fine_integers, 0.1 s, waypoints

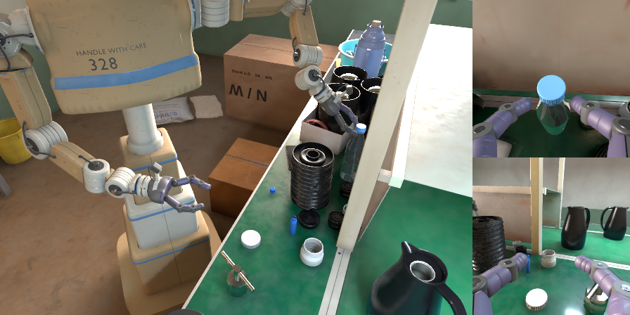R 397 96 211, 55 84 -5, 84 -55 0, 55, tips 0 -36 146, 0 36 147. L 304 667 218, 50 56 -66, 74 -67 -1, 45, tips 0 31 146, 0 -30 147. Camera 1020 -46 861, -72 28 -63, 38 93 -2
39674,9579,21077,-16711,-9027,-15868,5541,0,-3608,14577,0,3593,14685,30361,66716,21845,-23714,-10431,-10564,4465,0,3093,14569,0,-3032,14655

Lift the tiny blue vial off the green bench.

39727,9571,21026,-16700,-9046,-15844,5513,0,-3599,14581,0,3671,14688,29952,65201,23787,-23789,-10360,-10561,4411,0,3104,14571,0,-2997,14655
